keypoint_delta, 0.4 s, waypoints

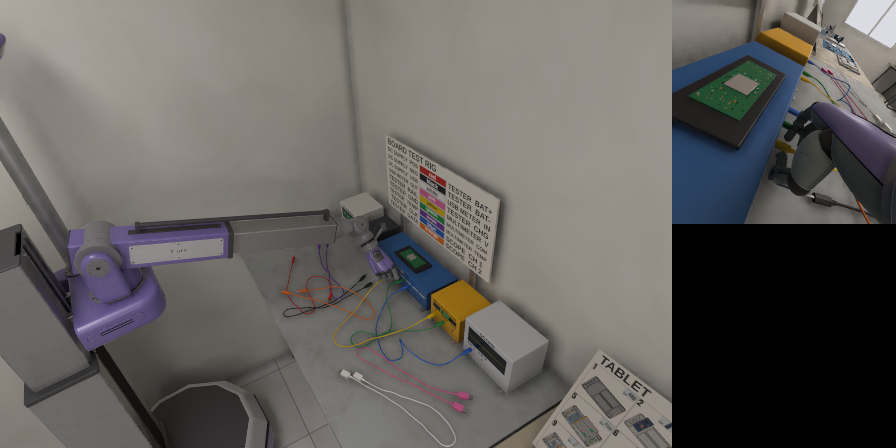R 81 1070 1158, 24 96 11, 41 0 -91, 4, tips 18 31 104, 18 65 105, 6 35 80, -8 30 73, -17 31 65. Base. Camera 1098, -7 57 82, 99 12 0

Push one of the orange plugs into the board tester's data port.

R503501501t500501500i500498500m500502505r500501504l500501505
